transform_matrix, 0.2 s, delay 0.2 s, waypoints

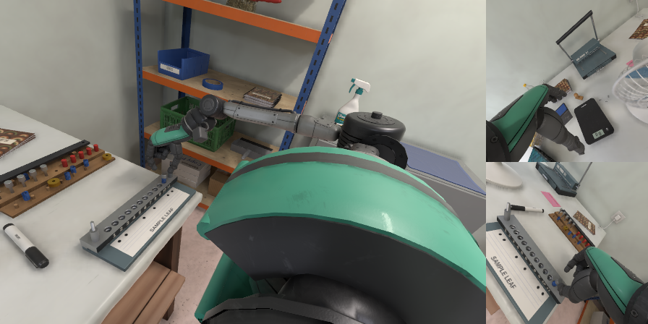R 414 -513 834, 4 2 -100, 94 34 5, 14, tips 15 27 124, 15 68 126, 7 43 71, -10 40 63, -22 39 57. L 515 242 1132, 0 0 -100, -100 0 0, 96, tips 15 12 123, 21 -106 124, 4 -106 125, -13 -107 122, -28 -104 102. Base. Head -72 30. Camera 128 -86 1227, 15 -82 -55, -93 -31 21
right matrix: -0.343 0.938 0.043 0.414 0.939 0.342 0.024 -0.513 0.008 0.048 -0.999 0.834; gripper: 0.014; thumb: 0.015 0.027 0.124; index: 0.015 0.068 0.126; middle: 0.007 0.043 0.071; ring: -0.010 0.040 0.063; little: -0.022 0.039 0.057
left matrix: 0.000 -1.000 0.003 0.515 -1.000 0.000 0.000 0.242 0.000 -0.003 -1.000 1.132; gripper: 0.096; thumb: 0.015 0.012 0.123; index: 0.021 -0.106 0.124; middle: 0.004 -0.106 0.125; ring: -0.013 -0.107 0.122; little: -0.028 -0.104 0.102
base: 0.000 0.000 0.000
head: -1.255 0.524

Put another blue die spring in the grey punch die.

right matrix: -0.348 0.936 0.046 0.487 0.937 0.348 0.016 -0.478 -0.001 0.049 -0.999 0.854; thumb: 0.015 0.026 0.124; index: 0.015 0.068 0.125; middle: 0.006 0.043 0.073; ring: -0.010 0.040 0.066; little: -0.021 0.039 0.059
left matrix: 0.001 -1.000 0.000 0.515 -1.000 -0.001 -0.001 0.242 0.001 0.000 -1.000 1.132
head: -1.254 0.524
